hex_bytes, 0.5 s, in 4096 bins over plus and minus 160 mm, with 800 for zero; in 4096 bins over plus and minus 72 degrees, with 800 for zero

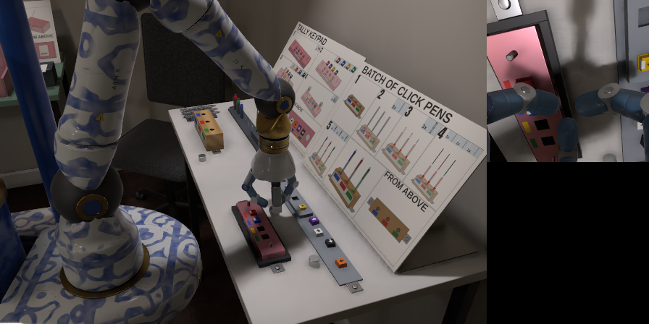R 53 553 726, 0 100 0, 91 0 -42, 17, tips 0 -17 132, 14 8 132, -14 8 132. Camera 596, -1 52 86, 100 2 0

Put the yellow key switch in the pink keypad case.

AF4A2A88B8047FB83CD9480080080080D80680B800800800
